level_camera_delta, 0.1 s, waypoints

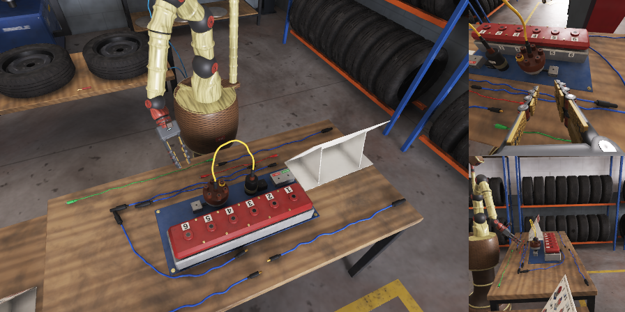R -213 902 758, 40 70 -59, -82 0 -57, 35. Base. Camera 1059, 1 75 66, 100 -1 0

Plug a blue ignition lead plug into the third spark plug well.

R431506445513499509500 B500499500
